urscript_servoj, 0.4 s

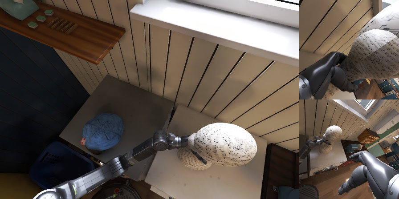R joints 163 1 -86 46 -67 115 -129, 304 8 1506, 0 0 -100, 100 0 0, 96, tips 15 -12 123, 21 106 124, 4 106 125, -13 107 122, -28 104 102. L joints 46 13 2 84 47 -49 59, 697 201 1126, 50 -86 -7, -87 -50 0, 88, tips 13 3 124, 20 -102 125, 3 -98 126, -14 -99 122, -28 -99 105. Torso joints 294. Camera 430 189 1803, 13 45 -88, 95 -32 -2
servoj([2.8367, 0.0152, -1.5056, 0.7986, -1.1754, 2.0113, -2.2478]) # right
rq_move(0) # right
set_thumb([0.015, -0.012, 0.123]) # right
set_index([0.021, 0.106, 0.124]) # right
set_middle([0.004, 0.106, 0.125]) # right
set_ring([-0.013, 0.107, 0.122]) # right
set_little([-0.028, 0.104, 0.102]) # right
servoj([0.8062, 0.2184, 0.0340, 1.4633, 0.8194, -0.8496, 1.0309]) # left
rq_move(21) # left
set_thumb([0.013, 0.003, 0.124]) # left
set_index([0.020, -0.102, 0.125]) # left
set_middle([0.003, -0.098, 0.126]) # left
set_ring([-0.014, -0.099, 0.122]) # left
set_little([-0.028, -0.099, 0.105]) # left
set_torso([0.294])

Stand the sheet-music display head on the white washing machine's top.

servoj([2.8371, 0.0179, -1.5049, 0.8037, -1.1745, 2.0108, -2.2447]) # right
servoj([0.8042, 0.2211, 0.0337, 1.4801, 0.8117, -0.8603, 1.0439]) # left
rq_move(60) # left
set_thumb([0.018, -0.015, 0.125]) # left
set_index([0.020, -0.085, 0.129]) # left
set_middle([0.004, -0.086, 0.125]) # left
set_ring([-0.012, -0.090, 0.123]) # left
set_little([-0.028, -0.100, 0.105]) # left
